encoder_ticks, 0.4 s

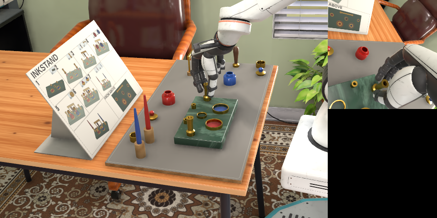R joints -7 -18 140 -56 46 66, 468 -32 821, 0 0 -100, 76 -65 0, 22, tips 22 45 177, 34 88 178, 9 88 178, -14 57 94, -31 55 85. Torso joints 322. Camera -6 1199 1513, 40 -77 -50, -91 -41 -8
1965,1838,3646,1409,2573,2799,22,22,45,177,34,88,178,9,88,178,-14,57,94,-31,55,85,322

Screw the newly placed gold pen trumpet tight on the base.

1965,1840,3645,1412,2575,2796,12,22,51,176,34,83,178,9,82,177,-14,57,94,-30,55,84,322
